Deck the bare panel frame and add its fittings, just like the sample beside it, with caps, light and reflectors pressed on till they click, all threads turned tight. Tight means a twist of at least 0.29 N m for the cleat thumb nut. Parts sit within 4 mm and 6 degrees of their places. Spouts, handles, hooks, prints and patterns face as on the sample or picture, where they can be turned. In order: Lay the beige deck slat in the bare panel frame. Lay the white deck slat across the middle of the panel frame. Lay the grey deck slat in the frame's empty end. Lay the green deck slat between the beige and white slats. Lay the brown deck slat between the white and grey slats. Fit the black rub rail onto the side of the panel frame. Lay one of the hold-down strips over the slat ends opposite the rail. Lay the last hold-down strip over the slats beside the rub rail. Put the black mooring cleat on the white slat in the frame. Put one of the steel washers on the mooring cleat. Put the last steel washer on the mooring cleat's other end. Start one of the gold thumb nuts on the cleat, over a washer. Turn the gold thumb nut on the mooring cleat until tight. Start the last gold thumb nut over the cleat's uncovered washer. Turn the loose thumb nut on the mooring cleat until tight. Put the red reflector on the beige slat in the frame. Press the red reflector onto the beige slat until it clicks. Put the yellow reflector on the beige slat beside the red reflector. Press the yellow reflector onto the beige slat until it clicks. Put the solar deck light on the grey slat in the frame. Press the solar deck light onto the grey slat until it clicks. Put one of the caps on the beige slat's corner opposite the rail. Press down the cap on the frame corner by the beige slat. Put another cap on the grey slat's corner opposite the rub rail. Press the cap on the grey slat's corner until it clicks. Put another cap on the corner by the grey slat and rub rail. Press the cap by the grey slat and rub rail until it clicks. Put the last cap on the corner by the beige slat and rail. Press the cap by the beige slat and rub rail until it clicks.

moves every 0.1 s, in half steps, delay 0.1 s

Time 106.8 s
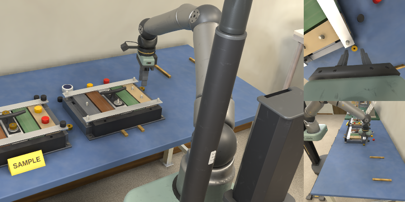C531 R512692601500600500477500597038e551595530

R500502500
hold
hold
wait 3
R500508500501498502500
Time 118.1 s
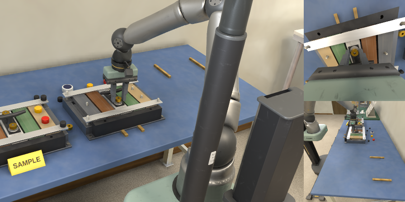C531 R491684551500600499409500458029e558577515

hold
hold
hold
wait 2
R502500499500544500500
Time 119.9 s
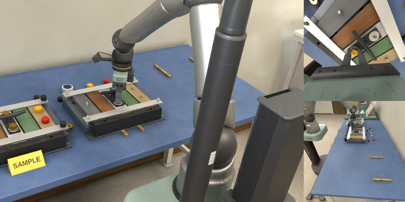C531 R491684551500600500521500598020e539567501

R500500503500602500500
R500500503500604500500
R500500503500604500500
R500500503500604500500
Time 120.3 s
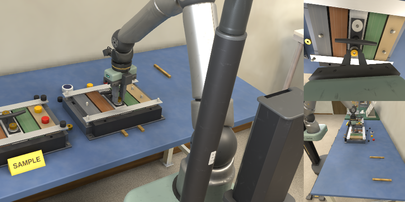C531 R491684551500600500584500554020e534566497

R500500503500604500500
R500498503500604500500
R501498504500604500500
R501498504500604500500
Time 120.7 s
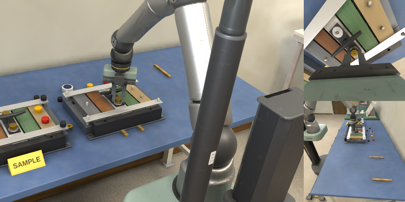C531 R490684551500600500598500478020e528566494

R501498504502604499500
R502498503502604499500
R502498503502602499500
R502498503502604499500e482502488
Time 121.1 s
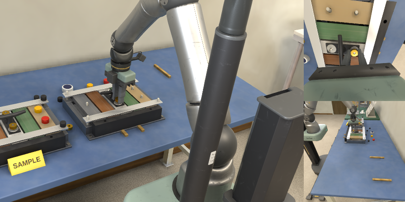C531 R490684551500600500553499415020e522566491

R502498503500604500500
R502498503500604500500
R504498502502604499500
R503498500499604498500
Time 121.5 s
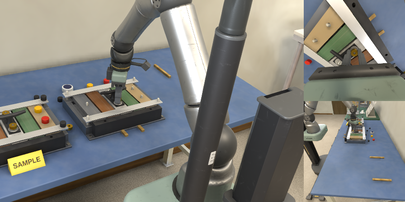C531 R490684551500600499477499403020e518567488

R503498500499596498510
R503498500500558500508
R503498500500510500500
R500500500499458498500
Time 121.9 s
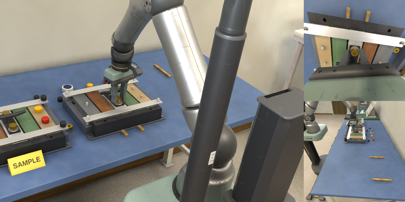C531 R491683551499600500430499429028e515567486

R499502498499418498500
R500502500500400500500
R500500500500398500500
R500500500500398500500
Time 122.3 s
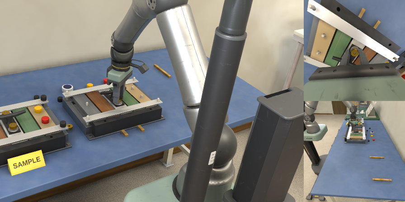C531 R491684551500600499483499401028e519566489

R500500500500396500500
R500500500500396500500
R500500500500396500500
R500500500500396500500
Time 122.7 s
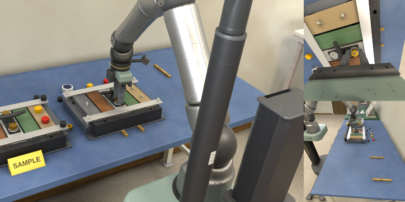C531 R491684551501600500558499419028e524566492

R500500500500396500500e530498518
R500500500500398500500
R500500500500398500500
R500500500500396500500
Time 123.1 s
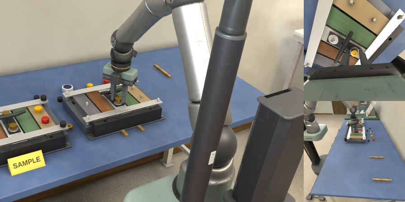C531 R491684551501600501599500484028e530565495

R500500500500396500500
R500500500500396500500
R500500500499396498500
R502500499499396498500
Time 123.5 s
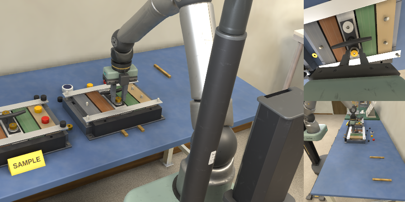C531 R491684551500600501581499559028e535566498

R500500500500396500500
R500500500500398500500
R500500500500398500500
R500500500500396500500e533510523
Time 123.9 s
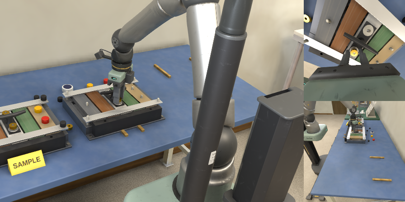C531 R491684551500600501515499599028e541567502

R500500500500396500500
R501500502500396500500
R500500500500396500500
R500500500500396500500
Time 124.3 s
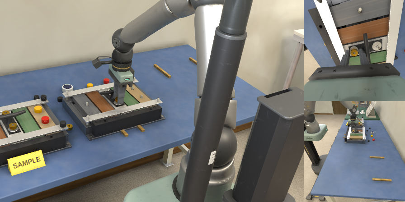C531 R491683551500600500440500580028e548570507

R500502500500398500500
R500500500500398500500
R500500500500396500500
R500500500500396500500
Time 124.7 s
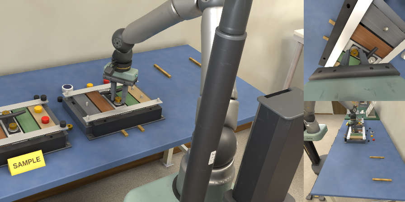C531 R491683551500600500401500513028e554573512

R500500500500404500500
R500500500500440500500
hold
hold
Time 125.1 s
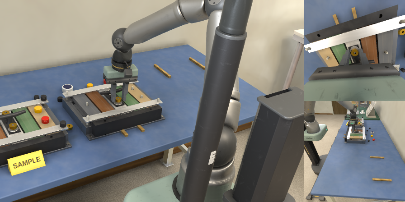C531 R491683551500600500409500458028e558576515

R500500500498500501481
hold
hold
hold
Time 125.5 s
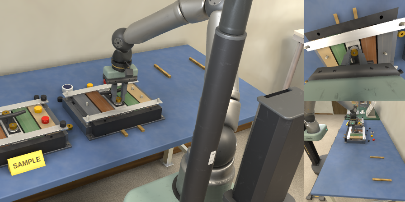C531 R490683551500600499409499458022e558576515

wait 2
R501500502500546500500
R501502502500590500500e477484482
R501502502500604500500
R501502502500604500500
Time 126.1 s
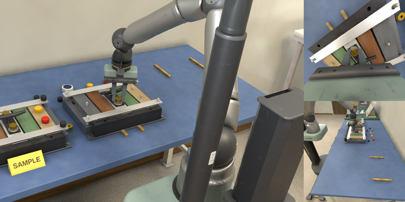C531 R491684551499600499400499509022e554574512

R501502502500606500500
R500502500500606500500
R500502500500604500500
R500502500500604500500
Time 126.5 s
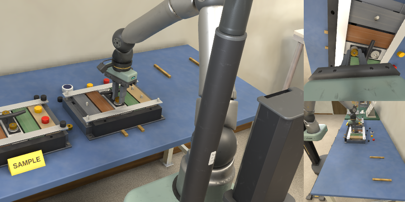C531 R491684551499600500437499578022e547570506

R500502500500604500500
R500502500500604500500
R500502500500602500500
R500502503500604500500
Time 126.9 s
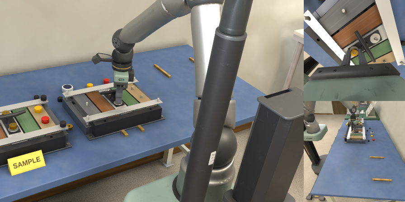C531 R491684551499600501511499599022e541567502

R500502503500604500500
R500502503500604500500e479496488
R500502503500604500500
R500502503500604500500
